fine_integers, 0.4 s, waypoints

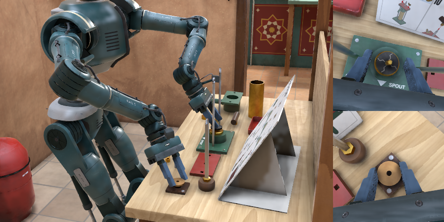R 439 -345 32, 49 -29 -82, -51 -86 0, 39. L 491 -4 84, 58 0 -82, 0 -100 0, 58. Base. Camera 743 -1390 681, -28 89 -37, 96 29 -3
43884,-34517,3173,27513,-7646,8697,3934,49090,-368,8398,29924,-25,9509,5770,0,0,0

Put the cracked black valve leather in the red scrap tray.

43882,-34516,3183,27511,-7651,8708,2553,49053,-417,6902,29912,-27,9513,5770,-10,10,2
